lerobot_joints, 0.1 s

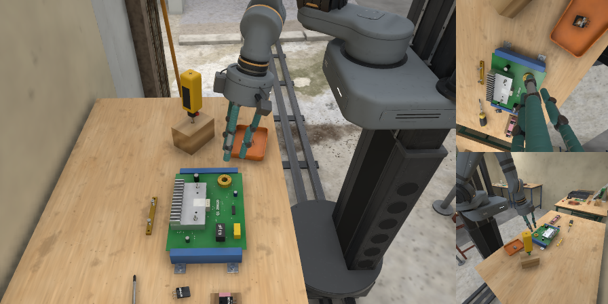R joints 42 -94 30 135 69 -3 14, 400 161 117, 20 19 -96, -47 -85 -26, 36. Torso joints 809. Base. Camera 418 735 657, -1 -73 -69, -100 2 0
{"j1.pos": 41.6, "j2.pos": -93.6, "j3.pos": 29.8, "j4.pos": 135.5, "j5.pos": 69.0, "j6.pos": -3.0, "j7.pos": 13.6, "grip.pos": 28, "t1.pos": 808.9, "forward.pos": 0.0, "left.pos": 0.0, "turn_left.pos": 0.0}

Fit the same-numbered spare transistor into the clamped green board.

{"j1.pos": 23.3, "j2.pos": -75.8, "j3.pos": 27.4, "j4.pos": 137.0, "j5.pos": 75.4, "j6.pos": -1.3, "j7.pos": 17.2, "grip.pos": 28, "t1.pos": 808.9, "forward.pos": 0.0, "left.pos": 0.0, "turn_left.pos": 0.0}
